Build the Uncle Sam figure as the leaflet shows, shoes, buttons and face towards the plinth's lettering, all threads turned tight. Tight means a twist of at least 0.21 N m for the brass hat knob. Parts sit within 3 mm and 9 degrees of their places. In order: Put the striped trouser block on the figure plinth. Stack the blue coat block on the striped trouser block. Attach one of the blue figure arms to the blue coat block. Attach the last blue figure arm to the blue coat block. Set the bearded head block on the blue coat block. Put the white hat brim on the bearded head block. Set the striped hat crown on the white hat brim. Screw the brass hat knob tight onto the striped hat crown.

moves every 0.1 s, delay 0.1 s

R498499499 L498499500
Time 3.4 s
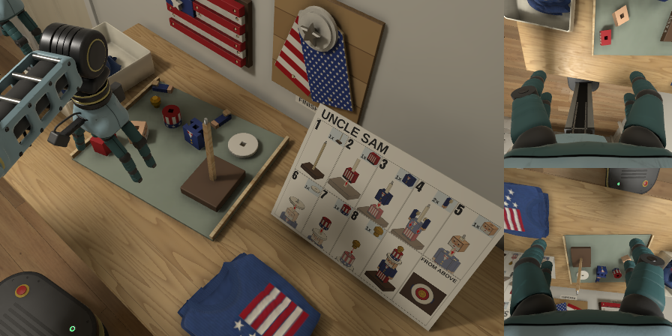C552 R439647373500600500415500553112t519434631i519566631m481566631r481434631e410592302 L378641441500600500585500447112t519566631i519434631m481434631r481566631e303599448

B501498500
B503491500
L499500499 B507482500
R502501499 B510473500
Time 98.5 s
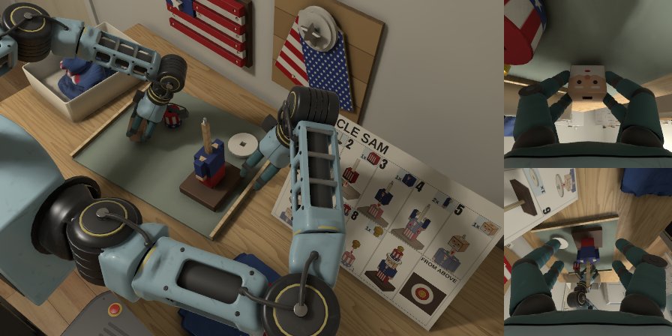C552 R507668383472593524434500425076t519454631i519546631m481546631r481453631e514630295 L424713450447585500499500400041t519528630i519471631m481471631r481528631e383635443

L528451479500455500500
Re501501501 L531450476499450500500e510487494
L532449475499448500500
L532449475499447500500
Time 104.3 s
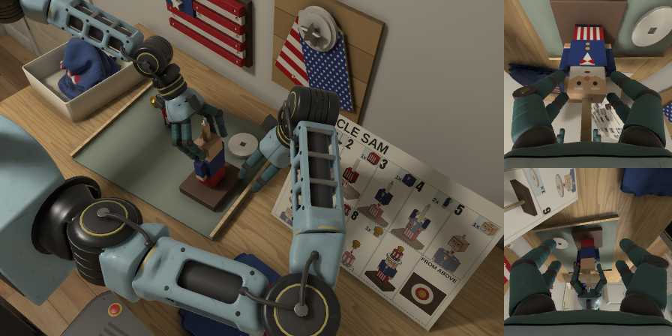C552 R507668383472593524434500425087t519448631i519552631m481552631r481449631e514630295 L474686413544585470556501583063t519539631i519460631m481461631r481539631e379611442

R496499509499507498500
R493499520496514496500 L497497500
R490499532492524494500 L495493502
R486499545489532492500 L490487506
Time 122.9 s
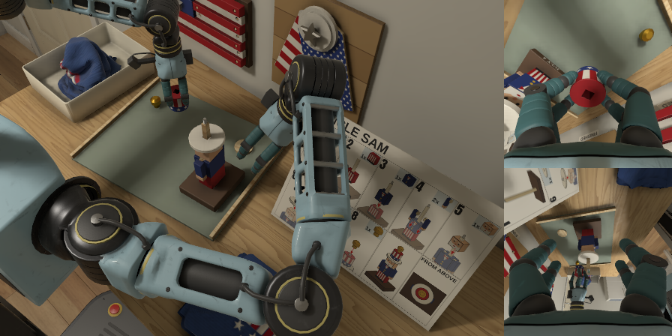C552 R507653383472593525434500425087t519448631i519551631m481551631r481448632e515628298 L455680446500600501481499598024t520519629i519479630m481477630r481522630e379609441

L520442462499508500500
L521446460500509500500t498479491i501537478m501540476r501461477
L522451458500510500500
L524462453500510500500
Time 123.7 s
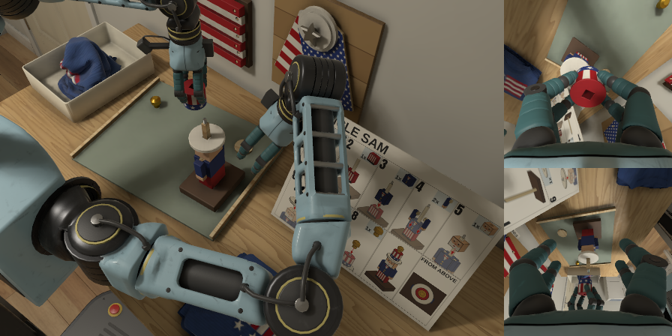C552 R507653383472593525434500425087t519448631i519551631m481551631r481448632e515628298 L470654419500600500502500600024t520519629i519479630m481478630r481523630e392599426

L510504480
Li501537479m501540476r501461477
L500502496i501537479m501540476r501460477
Li501537479m501540476r501460477
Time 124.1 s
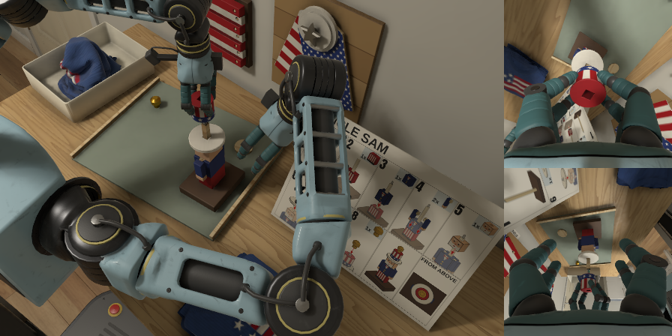C552 R507653383472593525434500425087t519448631i519551631m481551631r481448632e515628298 L474655413500600500506500600024t520519629i519479630m481478630r481523630e397600422

Li501537479m501540476r501460477
Li501537479m501540476r501460477
Li502537479m501540476r502460477
Li502537479m502540476r502460477
Li502537479m502540476r502460476
Li502537479m502540476r502460476
Li502537479m502540476r502460476
Li502537479m502540476r502460476
Li502537479m502540476r502460476
Li502537479m502540476r502460476
Li502537479m502540476r502460476
Li502537479m502540476r502460476
L499501499500501500500i502537479m502540476r502460476
L499503499t498479492i502537479m502540476r502460476
L499507499499502500500i502537479m502540476r502460476
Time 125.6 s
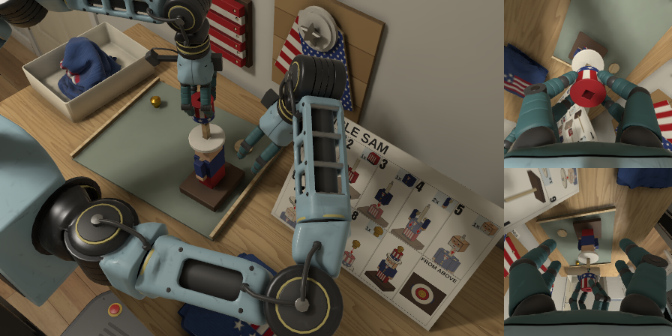C552 R507653383472593525434500425087t519448631i519551631m481551631r481448632e515628298 L474655412501600500507500600024t520519629i519479630m481478630r481523630e397600422

L499511499499503500500i502537479m502540476r502460476
L499514499i502537479m502540476r502460476
L499516499i502537479m502540476r502460476
L499520499500501499500i502537479m502540476r502460476
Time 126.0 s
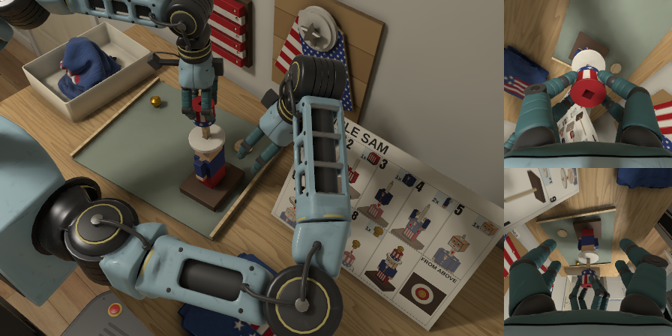C552 R507653383472593525434500425087t519448631i519551631m481551631r481448632e515628298 L474658412500600499509501600024t520520629i519479630m481478630r481523630e397602423

L499525499i503537479m502540476r502460476
L498528500t497479491i503537479m502540476r502460476
L498528500i503537479m503540476r503460476e503508502
L498522499i503537479m503540476r503460476
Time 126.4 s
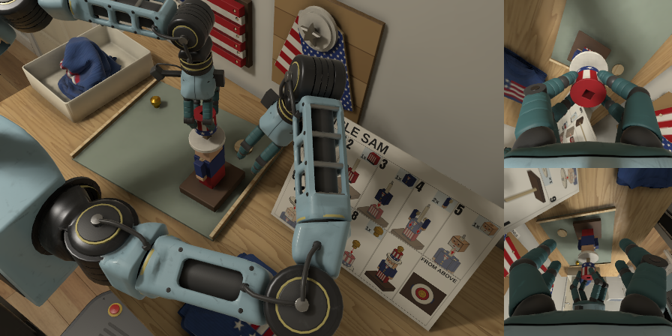C552 R507653383472593525434500425087t519448631i519551631m481551631r481448632e515628298 L474666412501600499510501600024t520520629i519479630m481478630r481523630e398604424

L498515499i503537479m503540476r503460476
Li503537479m503540476r503460476
Li503537479m503540476r503460476
Li503537479m503540476r503460476
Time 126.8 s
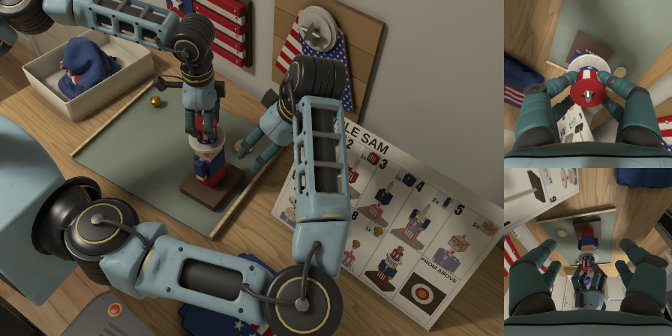C552 R507653383472593525434500425087t519448631i519551631m481551631r481448632e515628298 L474672412501600499510501600024t520520629i519479630m481478630r481523630e398606424

Li503537479m503540476r503460476
Li503537479m503540476r503460476
Li503537479m503540476r503460475
Lt499484494i502529486m502532484r502468484
Lt499494499i501510497m501512497r501488497
Lt500501500i500499500m500499500r500501500
Lt500503500i500497500m500497500r500503500
Lt500505500i500496500m500495500r500505500
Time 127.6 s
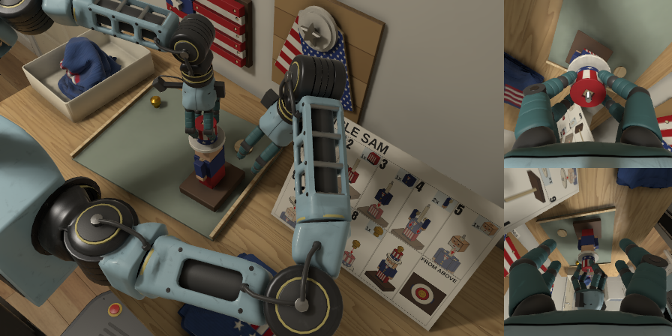C552 R507653383472593525434500425087t519448631i519551631m481551631r481448632e515628298 L474671412501600499510501600028t520521630i519477630m481476631r481525631e398606424

Lt499510501i500491501m500492500r500508500
Lt499512501i500489501m500491500r500509500
Lt499507501i500493501m500495500r500505500
hold
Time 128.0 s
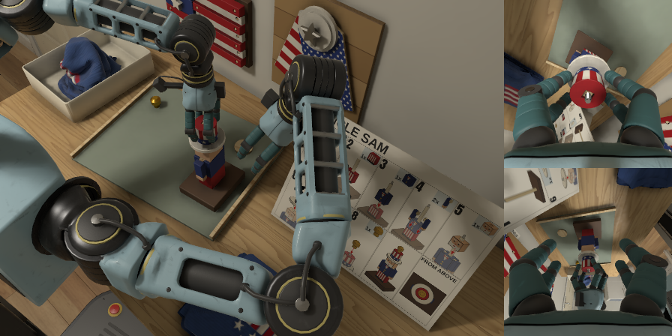C552 R507653383472593525434500425087t519448631i519551631m481551631r481448632e515628298 L474672412501600499510501600047t519532630i519469631m481468631r481533631e398606425

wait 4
L499495500
L498488500
L495478504
L491470510500499500500
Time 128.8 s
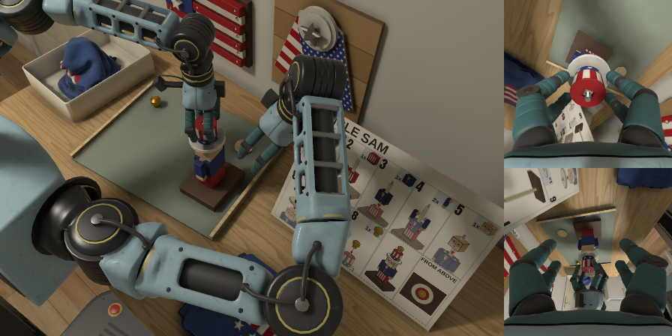C552 R507653383472593525434500425087t519448631i519551631m481551631r481448632e515628298 L474671412501600499510501600050t519533631i519467631m481467631r481533631e398605424

L485467521500498500500
L478470531
L472483540500497500500
L467498547500497501500
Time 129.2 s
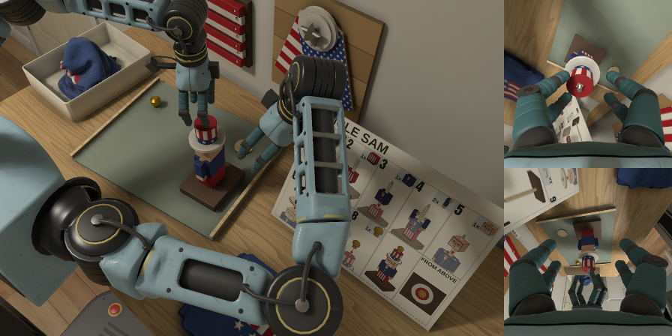C552 R507653383472593525434500425087t519448631i519551631m481551631r481448632e515628298 L472663416501600499509501600050t519533631i519467631m481467631r481533631e394601427

L465515550500496501500
L464527552500496501500
L464535552501496500500
L464539552501496500500
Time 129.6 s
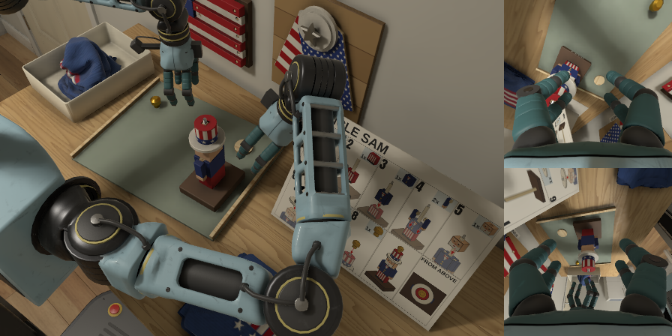C552 R507653383472593525434500425087t519448631i519551631m481551631r481448632e515628298 L461664432501600499505501600050t519533631i519467631m481467631r481533631e384602435

L464540551
L464540551500497501500
L464540551500497501500
L464540552501496500500
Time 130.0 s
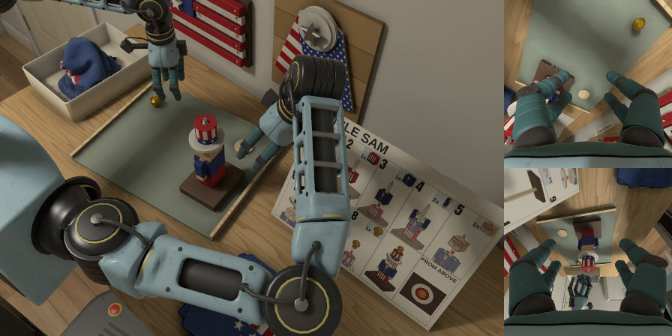C552 R507653383472593525434500425087t519448631i519551631m481551631r481448632e515628298 L450676449501600499501501600050t519533631i519467631m481467631r481533631e375607442

L464540552501496500500
L464540551501496500500
L465539550501496500500
L467538547501496500500
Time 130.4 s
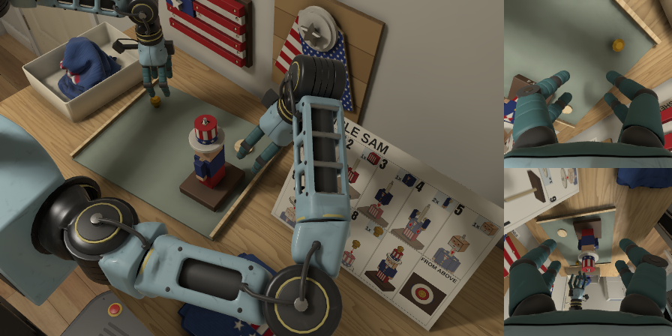C552 R507653383472593525434500425087t519448631i519551631m481551631r481448632e515628298 L440689465501600499497501600050t519533631i519467631m481467631r481533631e367614447

L472534540
L478529531501498500500
L485521520
L491514511
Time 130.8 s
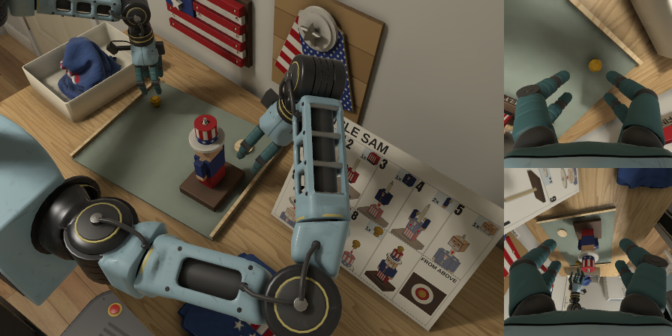C552 R507653383472593525434500425087t519448631i519551631m481551631r481448632e515628298 L431700479500600500494501600050t519533631i519467631m481467631r481533631e364621449

hold
hold
hold
hold
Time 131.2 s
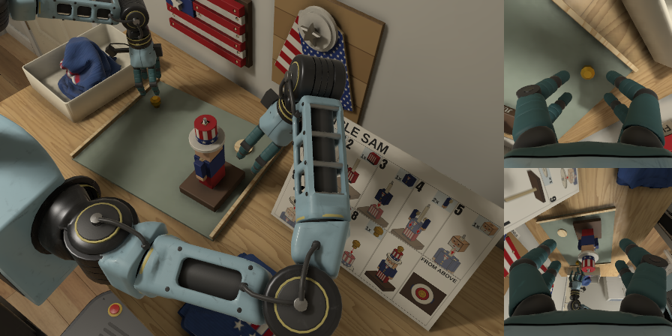C552 R507653383472593525434500425087t519448631i519551631m481551631r481448632e515628298 L429704482500600500493500600050t519533631i519467631m481467631r481533631e363623450

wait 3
L499501499t500495500i500505500m500510500r500490500
L499503499
L499507499i500505500m500505500r500495500
L499510499t500495500i500505500m500504500r500496500
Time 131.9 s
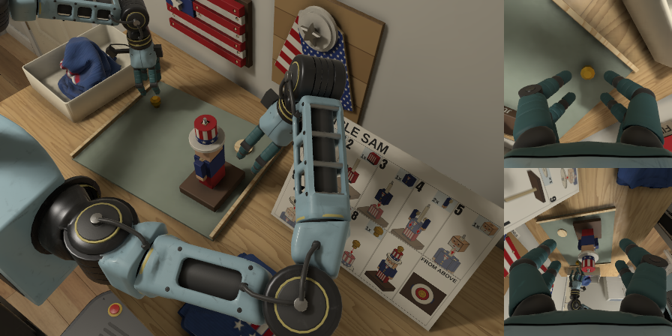C552 R507653383472593525434500425087t519448631i519551631m481551631r481448632e515628298 L429704482500600500493500600042t519529631i519470631m481474631r481526631e363623450

L500512499499500501500i500505500
L500513499t500498500i500502500m500500501r500500501e509506498
L500516499t500494498i500511497m500511497r500489497
L500520499t499500500i500502500m500501500r500499500
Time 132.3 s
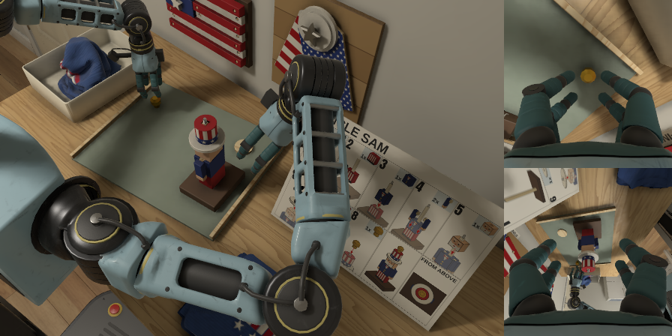C552 R507653383472593525434500425087t519448631i519551631m481551631r481448632e515628298 L429708482499600499493501600034t519525631i519475631m481476631r481525631e365625450

L499524499t500493499i500512497m500511497r500489497
L499526499t500501501i500498501m500496501r500503501
L499522500i500497501
L499517499
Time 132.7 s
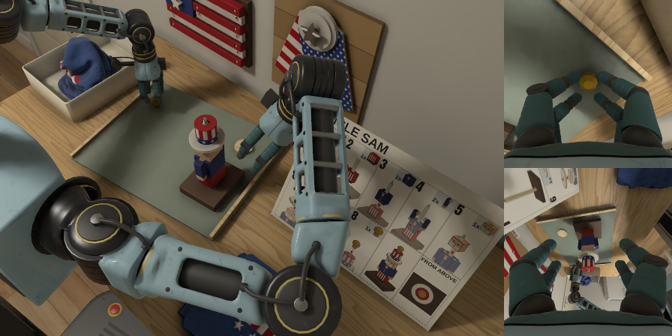C552 R507653383472593525434500425087t519448631i519551631m481551631r481448632e515628298 L430716481499600499493501600024t519521630i519481630m481481630r481519630e367629449

Lm500497501
hold
hold
hold
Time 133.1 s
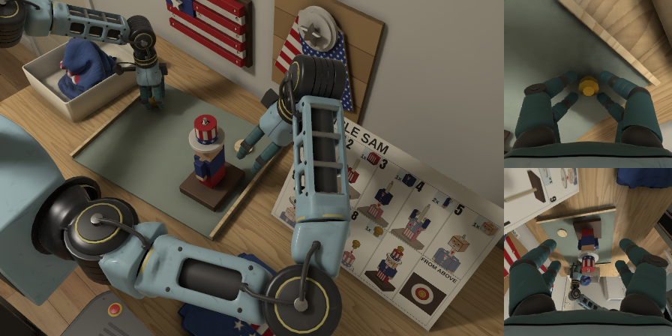C552 R507653383472593525434500425087t519448631i519551631m481551631r481448632e515628298 L430719481499600499493501600030t519523631i519477631m481477631r481522631e368631449

Rt500506500i500495500m500495500r500504500 Lt500496500i500505500m500505500r500496500
Rt500512500i500489500m500489500r500511500
Rt500512500i500489500m500489500 Lt500496500i500505500m500505500r500495500
Rt500512500i500489500m500489500r500510500 Lt500496500i500505500m500505500r500496500
Rt500512500i500489500m500489500r500511500 Lt500496500i500505500m500505500r500496500
